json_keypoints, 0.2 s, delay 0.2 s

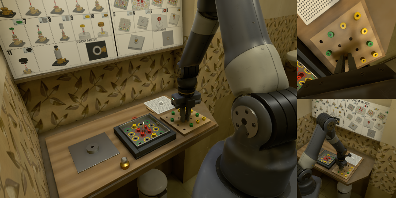R 316 -243 43, -1 0 -100, -66 -75 0, 12. Base. Camera 109 390 492, 46 -75 -47, -87 -50 -5
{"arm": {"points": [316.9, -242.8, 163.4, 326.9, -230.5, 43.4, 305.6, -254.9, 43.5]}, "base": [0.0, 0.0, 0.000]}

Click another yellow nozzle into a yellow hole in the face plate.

{"arm": {"points": [335.8, -198.8, 208.6, 341.9, -191.2, 88.5, 328.6, -206.4, 88.6]}}
